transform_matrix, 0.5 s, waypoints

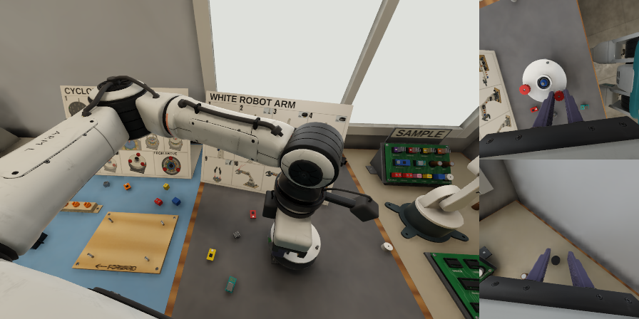R 640 -672 75, 43 -40 -81, -67 -74 0, 44. L 324 -7 93, 0 0 -100, -100 -8 0, 24. Base. Head 18 44. Camera 149 25 493, 69 22 -69, 31 -95 0
right matrix: 0.599 -0.674 0.433 0.640 -0.544 -0.739 -0.397 -0.672 0.587 0.002 -0.810 0.075; gripper: 0.044
left matrix: 0.078 -0.997 0.001 0.324 -0.997 -0.078 -0.001 -0.007 0.001 -0.001 -1.000 0.093; gripper: 0.024
base: 0.000 0.000 0.000
head: 0.313 0.760

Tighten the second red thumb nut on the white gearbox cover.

left matrix: 0.155 -0.988 0.003 0.324 -0.988 -0.155 -0.001 -0.007 0.001 -0.003 -1.000 0.093; gripper: 0.039
head: 0.311 0.760
